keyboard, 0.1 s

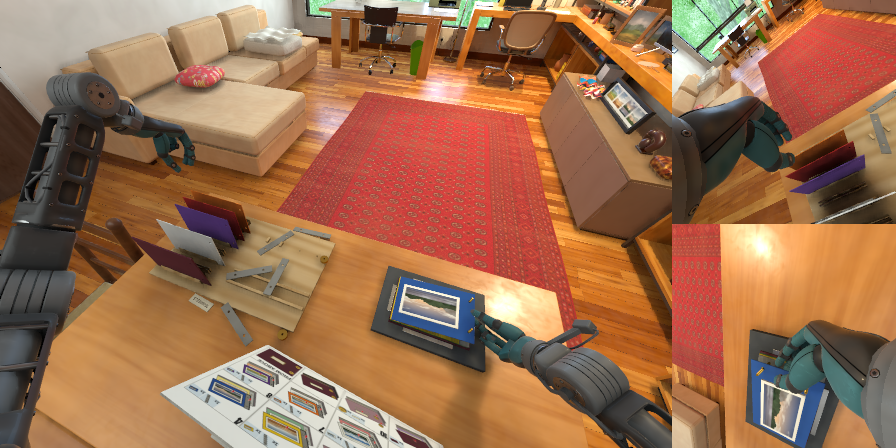R 342 606 237, -53 31 79, 43 90 -6, 13, tips 15 33 124, 24 61 126, 6 60 125, -10 41 66. L -397 386 550, -1 100 -6, -34 -6 -94, 20, tips 15 -29 124, 24 -64 125, 6 -65 125, -10 -40 66. Base. Camera 666, 0 75 66, 100 0 0

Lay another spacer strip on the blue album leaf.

R> d5 r4 s2 k1 l1 x1
